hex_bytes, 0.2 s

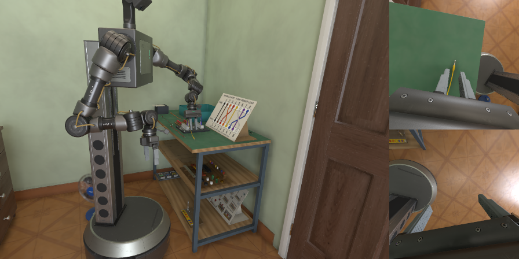R -189 461 1001, 10 98 -20, 52 -22 -82, 110. L 12 414 1427, 12 93 -33, -94 0 -34, 23. Base. Camera 1265, 1 28 96, 100 -5 0

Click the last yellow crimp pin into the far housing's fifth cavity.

8008008008008008000007F28018407FA7FC807CA2800800800
